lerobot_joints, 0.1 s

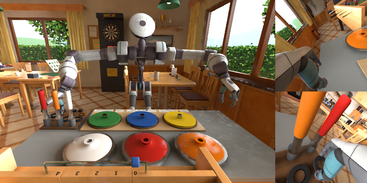R joints 80 85 -74 106 -140 65 -87, 618 -649 58, 0 -1 -100, 58 -82 1, 60, tips 21 18 153, 30 97 155, 6 100 154. L joints 94 87 -75 109 56 -56 54, 666 576 172, -1 0 -100, -94 -35 1, 35, tips 21 -20 153, 21 -96 155, 8 -54 93. Torso joints 406. Base. Camera 1502 -50 505, -96 1 -29, 1 100 1
{"right_j1.pos": 80.2, "right_j2.pos": 85.4, "right_j3.pos": -74.1, "right_j4.pos": 106.0, "right_j5.pos": -140.4, "right_j6.pos": 65.1, "right_j7.pos": -86.6, "right_grip.pos": 50, "right_thumb_x.pos": 21.3, "right_thumb_y.pos": 18.2, "right_thumb_z.pos": 153.3, "right_index_x.pos": 30.1, "right_index_y.pos": 96.6, "right_index_z.pos": 154.6, "right_middle_x.pos": 5.9, "right_middle_y.pos": 99.7, "right_middle_z.pos": 154.2, "left_j1.pos": 94.4, "left_j2.pos": 87.2, "left_j3.pos": -75.3, "left_j4.pos": 109.3, "left_j5.pos": 56.0, "left_j6.pos": -55.6, "left_j7.pos": 54.0, "left_grip.pos": 29, "left_thumb_x.pos": 21.2, "left_thumb_y.pos": -20.1, "left_thumb_z.pos": 153.2, "left_index_x.pos": 21.3, "left_index_y.pos": -96.1, "left_index_z.pos": 154.8, "left_middle_x.pos": 8.4, "left_middle_y.pos": -54.1, "left_middle_z.pos": 92.6, "t1.pos": 406.0, "forward.pos": 0.0, "left.pos": 0.0, "turn_left.pos": 0.0}

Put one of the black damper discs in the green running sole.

{"right_j1.pos": 79.2, "right_j2.pos": 88.6, "right_j3.pos": -74.1, "right_j4.pos": 112.3, "right_j5.pos": -141.1, "right_j6.pos": 66.8, "right_j7.pos": -83.5, "right_grip.pos": 37, "right_thumb_x.pos": 22.3, "right_thumb_y.pos": 30.4, "right_thumb_z.pos": 152.2, "right_index_x.pos": 29.4, "right_index_y.pos": 87.6, "right_index_z.pos": 153.5, "right_middle_x.pos": 6.0, "right_middle_y.pos": 97.2, "right_middle_z.pos": 153.5, "left_j1.pos": 94.4, "left_j2.pos": 87.2, "left_j3.pos": -75.3, "left_j4.pos": 109.3, "left_j5.pos": 56.0, "left_j6.pos": -55.6, "left_j7.pos": 54.0, "left_grip.pos": 29, "left_thumb_x.pos": 21.2, "left_thumb_y.pos": -19.7, "left_thumb_z.pos": 153.2, "left_index_x.pos": 21.3, "left_index_y.pos": -96.3, "left_index_z.pos": 154.8, "left_middle_x.pos": 8.4, "left_middle_y.pos": -54.1, "left_middle_z.pos": 92.7, "t1.pos": 406.0, "forward.pos": 0.0, "left.pos": 0.0, "turn_left.pos": 0.0}
